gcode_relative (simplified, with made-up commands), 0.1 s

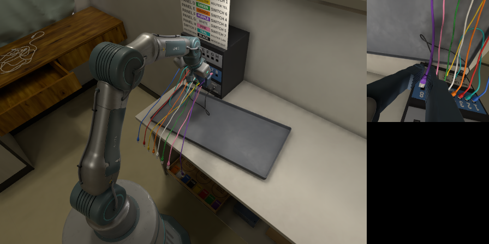R 684 150 939, 33 0 -95, 0 100 0, 10. Base. Camera 61 -424 1681, 40 50 -77, 70 -71 -9

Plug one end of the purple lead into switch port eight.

G91 G1 X10.6 Y3.4 Z-10.8 A0.1 B0.1 C0.2 S0.0
